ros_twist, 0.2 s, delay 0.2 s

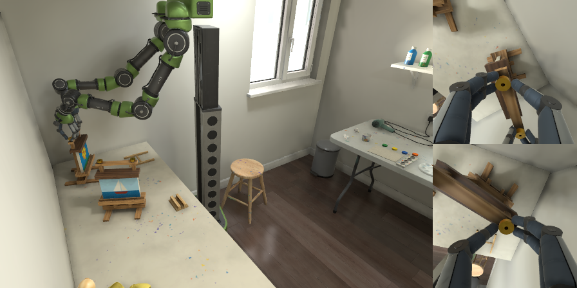R 659 -59 302, 0 1 -100, 61 -79 0, 23, tips 0 -20 145, 12 20 146, -12 20 146. L 672 88 302, 0 -1 -100, 91 -41 1, 22, tips 0 20 145, 12 -19 147, -12 -20 147. Base. Camera 284 1533 955, -26 -84 -47, -96 28 1

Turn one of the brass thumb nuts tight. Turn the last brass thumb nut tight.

right_twist: {linear: {x: 0.000, y: 0.000, z: 0.000}, angular: {x: 0.00, y: 0.00, z: 0.00}}
right_gripper: {position: 0.017}
right_thumb: {thumb_x: 0.000, thumb_y: 0.023, thumb_z: 0.000}
right_index: {index_x: 0.000, index_y: -0.022, index_z: 0.000}
right_middle: {middle_x: 0.000, middle_y: -0.016, middle_z: 0.001}
left_twist: {linear: {x: 0.000, y: 0.000, z: 0.000}, angular: {x: 0.00, y: 0.00, z: 0.00}}
left_gripper: {position: 0.016}
left_thumb: {thumb_x: 0.000, thumb_y: -0.014, thumb_z: -0.002}
left_index: {index_x: 0.000, index_y: 0.015, index_z: -0.002}
left_middle: {middle_x: 0.000, middle_y: 0.009, middle_z: 0.000}
cmd_vel: {linear: {x: 0.000, y: 0.000}, angular: {z: 0.00}}
